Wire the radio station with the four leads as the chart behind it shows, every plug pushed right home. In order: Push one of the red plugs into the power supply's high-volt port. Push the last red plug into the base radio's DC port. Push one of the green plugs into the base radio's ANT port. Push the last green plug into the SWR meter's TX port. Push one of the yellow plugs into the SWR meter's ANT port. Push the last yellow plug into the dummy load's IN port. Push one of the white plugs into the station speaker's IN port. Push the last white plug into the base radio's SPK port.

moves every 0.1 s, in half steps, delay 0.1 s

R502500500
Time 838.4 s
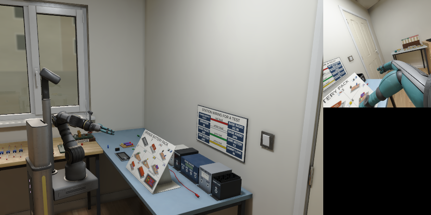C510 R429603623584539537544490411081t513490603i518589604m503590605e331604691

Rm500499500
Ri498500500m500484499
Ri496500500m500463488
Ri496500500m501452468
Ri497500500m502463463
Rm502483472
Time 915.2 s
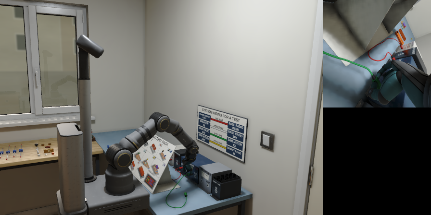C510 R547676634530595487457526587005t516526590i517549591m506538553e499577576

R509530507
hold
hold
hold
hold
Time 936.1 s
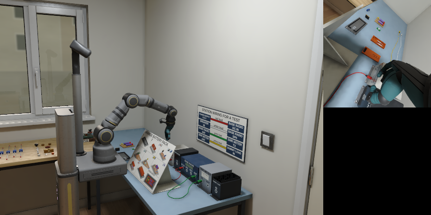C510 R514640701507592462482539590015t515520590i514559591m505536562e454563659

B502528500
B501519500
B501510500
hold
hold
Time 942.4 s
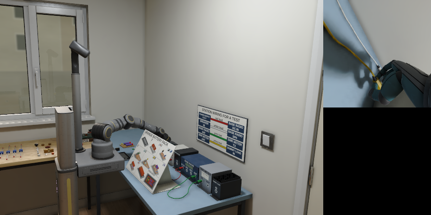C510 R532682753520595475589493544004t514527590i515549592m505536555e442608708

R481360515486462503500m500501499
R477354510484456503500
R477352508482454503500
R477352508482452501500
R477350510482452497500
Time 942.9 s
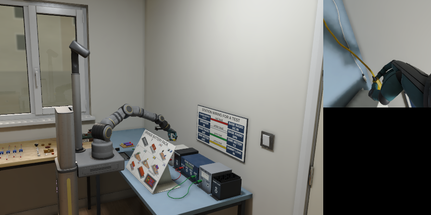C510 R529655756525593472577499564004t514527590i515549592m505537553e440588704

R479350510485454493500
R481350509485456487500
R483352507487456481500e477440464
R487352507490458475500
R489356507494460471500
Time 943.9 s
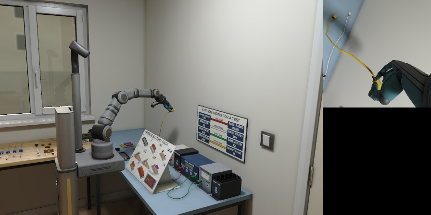C510 R524598761563575483528498596004t515527590i515549592m505537553e433563688

R496368506499464464500
R498374504499466466500
R498386504500470470500
R500412502502478478500
R500438500501488486500
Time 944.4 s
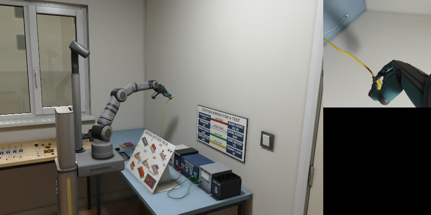C510 R524572762581558500504495600004t515527590i515549592m505537553e433558681

R500456500501494492500
R500464498500498494500
R502468498
R502470498502500496500
R502470498
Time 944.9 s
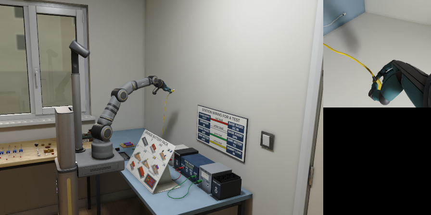C510 R524562763585552505498494600004t515527590i515549592m505537553e434558680

R502468498
R500468498502500498500
R498464496502498494500
R497444492505494486500
R493422487510490479500
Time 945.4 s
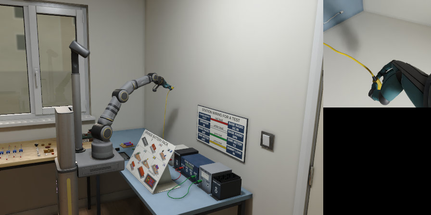C510 R524556763586550506498493600004t515527590i515549592m505537553e435559681

R489402485512486471500
R487392483515484465500
R485386483515482463500
R487384481515482463500
R487386481515484465500
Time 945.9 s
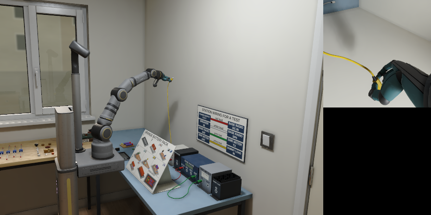C510 R522538761593532517487487598004t515527590i515549592m505537553e434556676

R489396481515486467500
R493426485510490477500
hold
R500482496
hold
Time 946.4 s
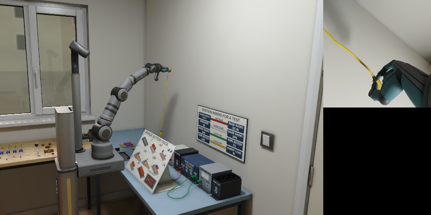C510 R520519758595512527475483595004t515527590i515549592m505537553e435556673

hold
hold
hold
B500495500
B499486500
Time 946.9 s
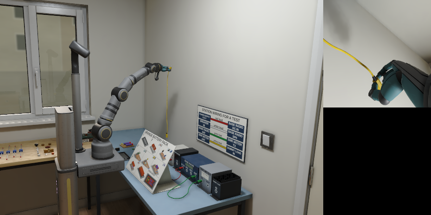C510 R520518759595512527475483595004t515527590i515549592m505537553e435556673

B498476500
B497467499
B497458499
B496450499
B496443499
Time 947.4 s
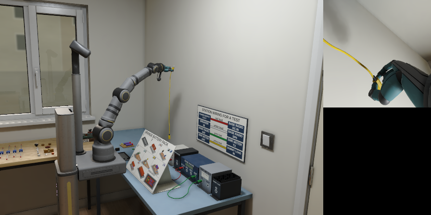C510 R525518746596512527475483595004t515527590i515549592m505537553e441556660

B495438499
Rt501508497i502490494m500501499 B495434499
B495432499
B495431499
B494431498
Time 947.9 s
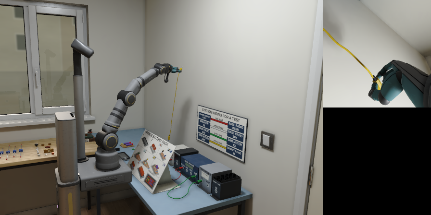C510 R538518714596512527475483595005t515526590i515549592m505538553e453556629

B494432498
B495436499
B496441499
B496448499
B497455499
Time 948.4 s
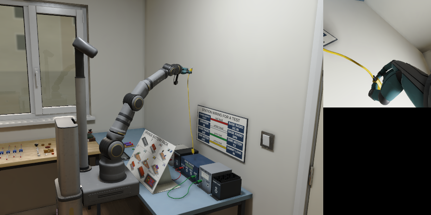C510 R551518680596512526476483595005t515526590i515549592m505538552e466556596

B497463500
B498471500
B498481500
B499491500
hold
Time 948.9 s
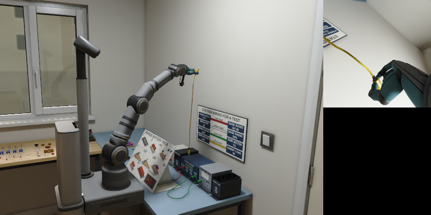C510 R558518662596512526476483595005t515526590i515549592m505538552e472556578

hold
hold
hold
R505502468496500502500
R509506441492500503500
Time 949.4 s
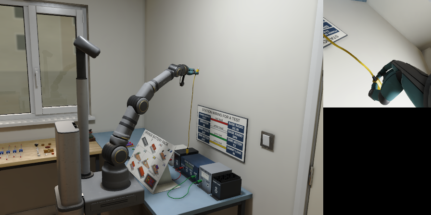C510 R558518663596512526476483596005t515526590i515549592m505538552e472556578

R511508417488500505500
R512508405485500507500
R512510403485500507500
R512510403485500507500
R512510403485500507500
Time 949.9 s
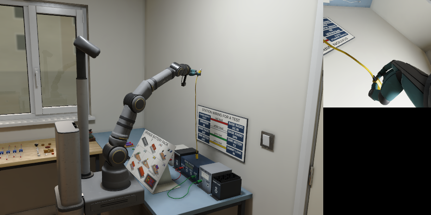C510 R559520648595516525476489597005t515526590i515549592m505538552e468551569

R512510403483500507500
R512510403483500507500
R512510403485500507500
R512510401485500507500
R514512401485500507500
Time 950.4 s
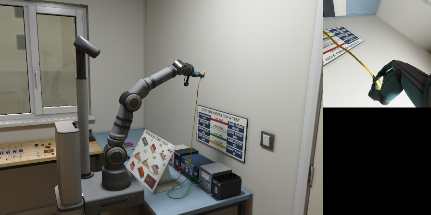C510 R561522629594523523476498597005t515526590i515549592m505538552e464549562

R514512403485500507500
R514516405485500507500
R513524409485500507500
R513538413487498509500
R512554425491494509500
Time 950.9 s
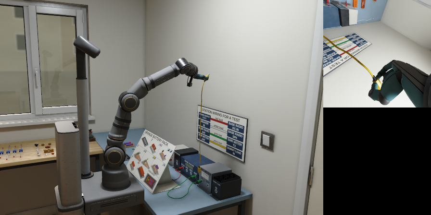C510 R564526610593529521476507597005t515526590i515549592m505538552e463548559

R513568437493492509500
R512580449495490510500
R511586459497490510500
R509588467499490510500
R508584473501490510500
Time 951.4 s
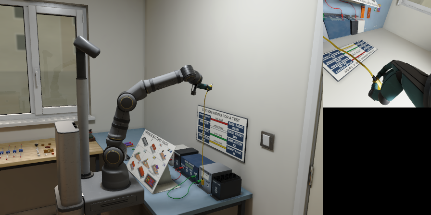C510 R566539598590536524471510595005t515526590i515549592m505538552e461548556

R508568481
R505550488
R502532496
R502524498
R502520500
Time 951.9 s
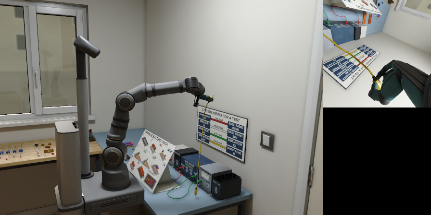C510 R567552594587539528466508594005t515526590i515549591m505538552e460548556

R502518500
R500516500
R500516500
hold
hold
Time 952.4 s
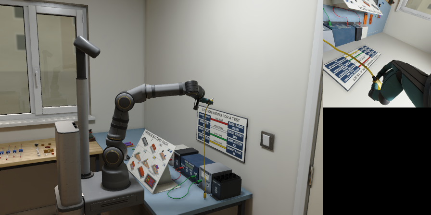C510 R567556594587540528466508594005t515526590i515549592m505538552e459548556

R502502498
hold
hold
hold
hold
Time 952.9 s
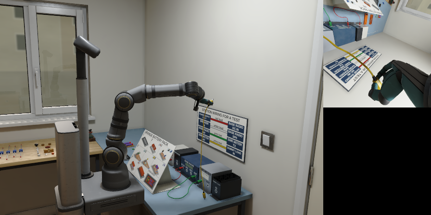C510 R567556594587540528466508594005t515526590i515549592m505538552e459548556

R502502500
hold
hold
hold
hold
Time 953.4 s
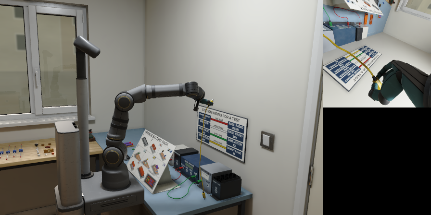C510 R567557594587540528466508594005t515526590i515549592m505538552e459548556

hold
R487528489495500508500
R472560476493500513500
R455592464490500521500
R447612460488500525500
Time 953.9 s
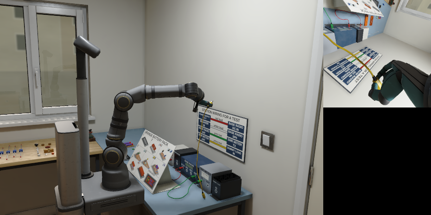C510 R565560593586542528466509594005t515526590i515549592m505538552e458547556

R449626466486500527500
R454634478486500529500
R468634499486500531500
R480632521486500531500
R495626542486498529500
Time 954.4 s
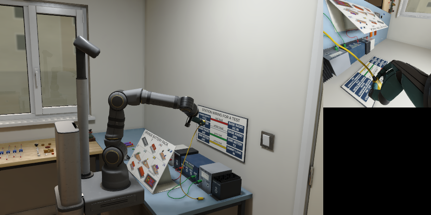C510 R555585587577559523464511593005t515526590i515549592m505538552e453547556

R504622554486498527500
R509620561486500527500
R513618565486500527500
R513618563486500525500
R514620557486500525500
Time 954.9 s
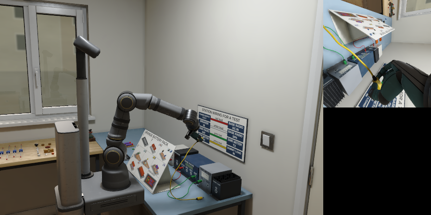C510 R555610597564575517462512592005t515526590i515549592m505538552e463548557

R510624547484500525500
R509628537484502523500
R508632525482502523500
R507632515480502521500
R506634502480502521500
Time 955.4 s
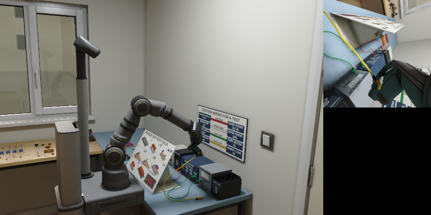C510 R557635606551586508460515590005t515526590i515549592m505538552e479555560

R505634492478502518500
R503634486478502518500
R503632484478500518500
R511622489483500515500
R518608497487500511500
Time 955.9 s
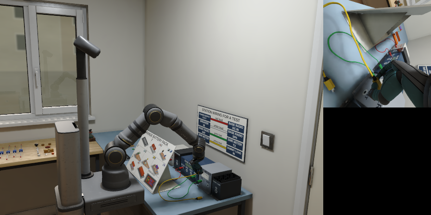C510 R558662605539592495458523588005t515526590i515549592m505538552e493566565

R528592506
R533576513
R527552512
hold
hold
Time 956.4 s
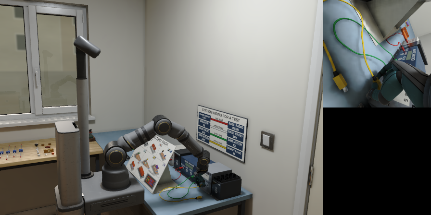C510 R562680606534594490457525587005t515526590i515549592m505538552e503580570

hold
hold
hold
hold
hold
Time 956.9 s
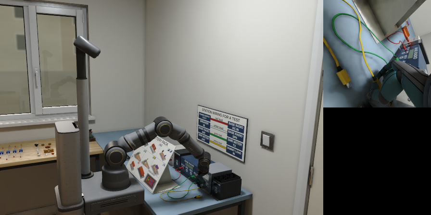C510 R563682606534593490457525587005t515526590i515549592m505538552e503582570

Rt501508498i502490493
hold
hold
hold
hold
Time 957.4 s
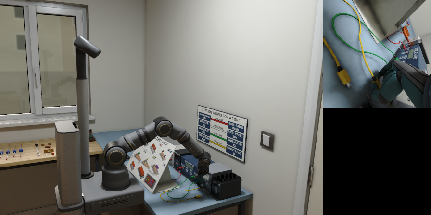C510 R563682606534593490457525587005t515526591i515549591m505538552e503581570

hold
R502498500500500496500
R506496502503500492500
R510496505
R512496505
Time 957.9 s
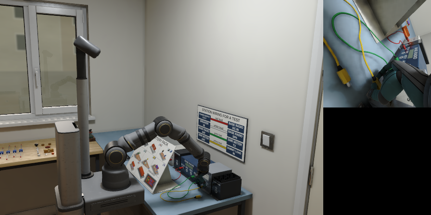C510 R563682606536593490457526587005t515525591i515549591m505538552e503581570

R513498507
R515498507t500510496
hold
hold
hold
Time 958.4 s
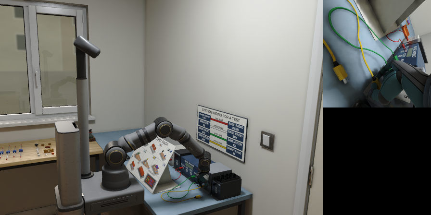C510 R566681607537592491458526587005t515526591i515549591m505538552e504582570

hold
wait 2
R508498503500496500500
R514498503500492500500t501515493i503486491m500499501
R518498505500488500500t502519489i504483488
R520498506500488500500t501520489
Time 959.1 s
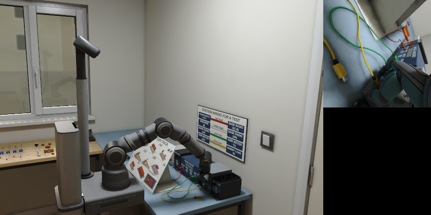C510 R566681608537592492455526586005t516526590i515549591m505538553e504583570

R522498506500486500500i504481487
R524498506500488498500t500519491m500500499
R522498506500490498500
Rt500518490i504481488
hold
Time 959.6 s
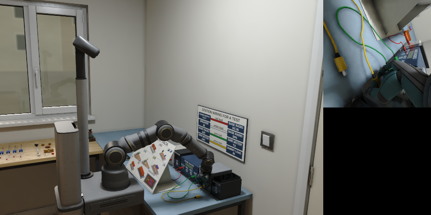C510 R568681609538592495448526582003t518528590i516549591m505537553e506587570

hold
hold
R512498503
R514498505
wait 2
R504498500502510500500
R496498498500518500500t499514493i503485491
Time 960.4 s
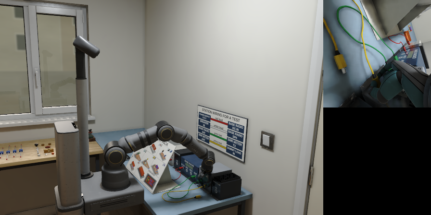C510 R569681609538592495448526581003t519528589i515549591m505537552e506587571

R494498496500518500500t499505498i501494497
Rt500499500i500500499
R498500498500506500500t501499500i500501500
Rt501499500i500502500
Rt501498500i500502500
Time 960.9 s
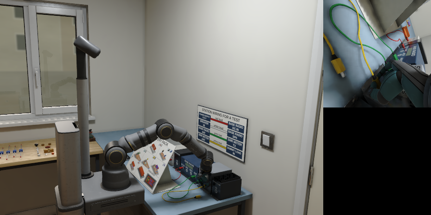C510 R568681608538592492455526585006t518526590i515551592m505537552e505585570

Rt500494500i499506500m500500502
Rt498493500i499507499m500500505
Rt497496500i499505499
Rt497500500i500502500m500500505
Rm500500505
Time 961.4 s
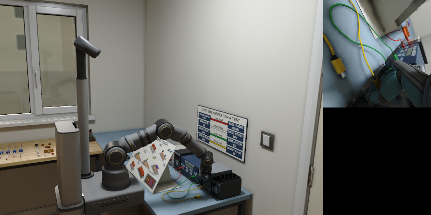C510 R568681608538592492455526585016t516519590i514558591m505537557e505585570

hold
Rm500499503
Rt499500500
Rm500500501
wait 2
R486470499502500500500e484470503
R471442492504500500500t500499500i500501500
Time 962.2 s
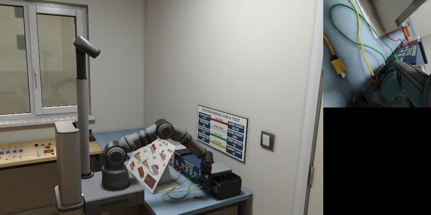C510 R568681608538592492455526585014t514521590i514558592m505537562e505585570

R453428462516502503500
R439434429527502508500
R437456403537506511500
R442482399539508513500
R462524427531514508500
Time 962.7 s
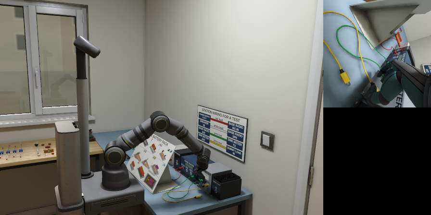C510 R559670600535594502456515588015t514520590i514559592m505537562e499572561

R485556461520518506500
R499556486510516503500
hold
hold
R500504500
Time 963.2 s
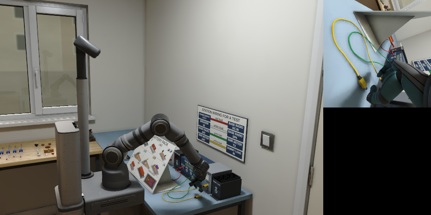C510 R555677591532594512464500593015t514520590i514559592m505537562e501575550

hold
hold
R498520500
R496540500
R494558498
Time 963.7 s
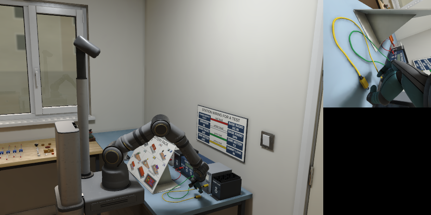C510 R555679591532594512465500593015t514520590i514559592m505537562e501575550

R494562498500502500500t500502500i500497500
R494548498t500505500i500495500
R496530500i500495500
Ri501495500
Rt501502500i501495500
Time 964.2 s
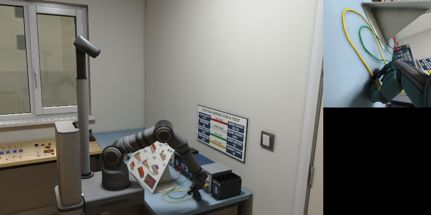C510 R554689591532594512465500594009t514524590i514555592m505537562e505582549

Ri501495500
Rt500502500i500495500
Rt500499500i500498499
Rt500504498i501495497m500500498
Rt501508496i502492495m500500497
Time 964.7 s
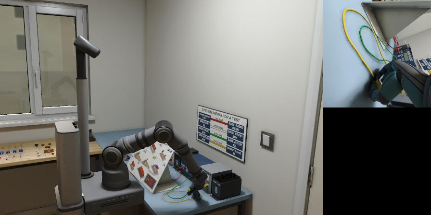C510 R554689591532594512465500594006t514525591i515550592m505537562e505582548

Rt501509496
Rt501510496i501491495m500500497
hold
R500498500m500500497
R500488500
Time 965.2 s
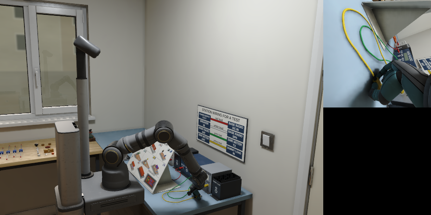C510 R554689591532594512465500594004t515526590i515550591m505537558e505582548

R500472500e489478511
R500450498498500500500m500500498
R500430496496498500500
R509424485486498497500
R520428475475496492500m500500498
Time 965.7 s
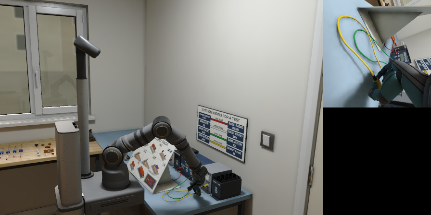C510 R554681591532594511465501594004t515527590i515550591m505537555e502577550

R531440466465494489500
R539454463461494489500
R542482475466498493500
R543508491476504498500
R546532508488502501500
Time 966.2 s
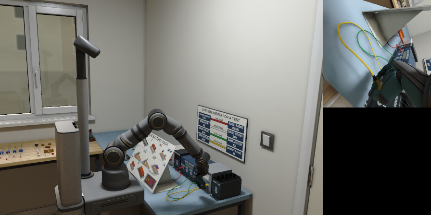C510 R560672585538592492463523590004t515527590i515550591m506537553e497570557

R549542518494496502500
R550546524498490502500
R550544526500486502500
R537532519
hold
